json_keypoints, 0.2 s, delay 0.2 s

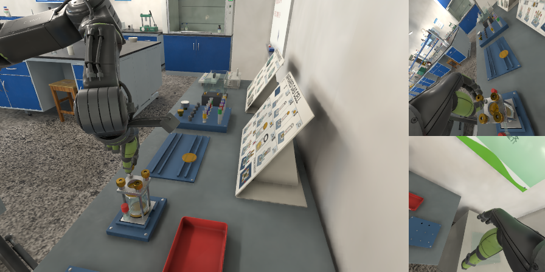R 502 -149 423, 0 0 -100, 100 0 0, 96, tips 15 -12 123, 21 106 124, 4 106 125, -13 107 122, -28 104 102. L 437 272 145, -14 1 -99, 54 -84 -9, 10, tips 16 -35 124, 24 -61 125, 6 -59 124, -10 -43 56, -22 -42 51. Base. Camera 787 -55 467, -38 79 -48, 90 44 1
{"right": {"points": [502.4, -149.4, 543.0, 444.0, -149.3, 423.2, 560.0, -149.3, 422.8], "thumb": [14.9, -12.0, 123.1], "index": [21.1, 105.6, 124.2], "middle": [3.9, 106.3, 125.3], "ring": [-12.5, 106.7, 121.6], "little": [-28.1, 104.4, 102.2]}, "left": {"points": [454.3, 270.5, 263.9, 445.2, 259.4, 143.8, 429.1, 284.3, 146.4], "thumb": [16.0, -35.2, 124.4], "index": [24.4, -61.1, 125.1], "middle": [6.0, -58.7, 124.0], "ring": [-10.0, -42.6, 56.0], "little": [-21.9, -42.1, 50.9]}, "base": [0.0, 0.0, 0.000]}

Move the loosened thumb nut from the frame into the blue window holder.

{"right": {"points": [502.0, -149.2, 543.3, 443.6, -149.2, 423.5, 559.6, -149.3, 423.0]}, "left": {"points": [449.2, 312.6, 289.3, 435.6, 310.3, 169.7, 431.7, 329.9, 171.4], "thumb": [17.2, -52.3, 118.3], "index": [22.0, -52.9, 122.6], "middle": [5.9, -53.1, 121.4], "ring": [-10.2, -42.9, 56.0], "little": [-21.5, -42.1, 50.7]}, "base": [0.0, -0.1, 0.000]}
